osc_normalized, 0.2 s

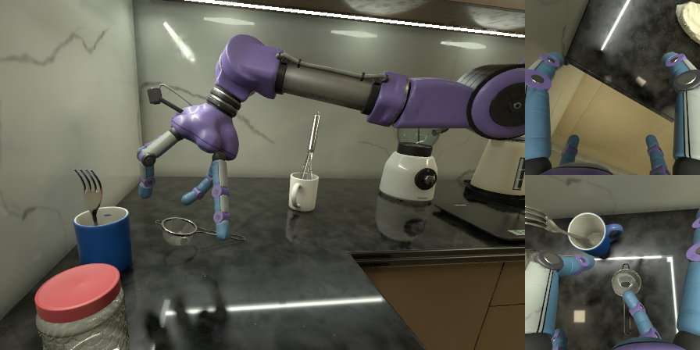R 853 -351 906, 46 16 -87, -47 -79 -39, 73, tips 0 -53 179, 146 0 158, 0 40 179, -146 0 157. L 736 258 1012, 0 0 -100, 0 -100 0, 195, tips 0 110 179, 110 0 179, 0 -110 179, -110 0 179. Camera 654 102 1083, 7 -96 -27, -100 -8 5

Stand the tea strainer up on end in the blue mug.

[0.002, -0.028, -0.043, -0.038, 0.075, -0.155, 0.47, 0.000, 0.046, 0.000, 0.000, 0.000, 0.000, 0.000, -0.044, 0.001, 0.000, 0.000, 0.000, 0.000, 0.000, 0.000, 0.000, 0.000, 0.000, -1.00, 0.000, 0.000, 0.000, 0.000, 0.000, 0.000, 0.000, 0.000, 0.000, 0.000, 0.000, 0.000]
